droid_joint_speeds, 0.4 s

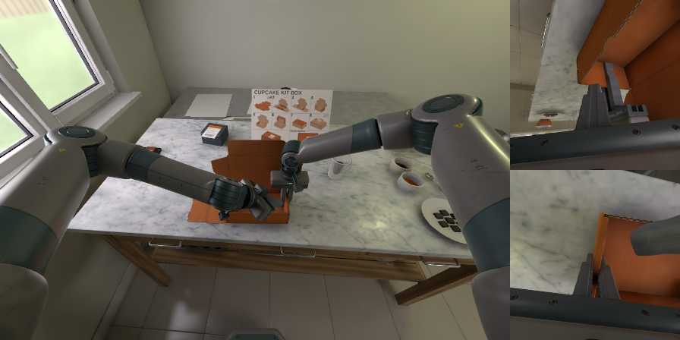R joints 93 22 -123 95 90 -59 73, 600 -117 927, 0 -1 -100, 1 100 -1, 8. L joints 83 26 -110 124 28 -48 66, 534 -77 1016, 39 -60 -70, 84 54 0, 0. Torso joints 847. Base. Camera 139 1 1575, 71 1 -71, 1 -100 0

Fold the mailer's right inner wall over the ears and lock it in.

[-0.04, -0.02, -0.01, -0.04, -0.02, 0.03, -0.01, 1.00, -0.23, -0.06, 0.02, -0.19, -0.25, 0.10, 0.01, 1.00, -0.001, 0.000, 0.000, 0.000]
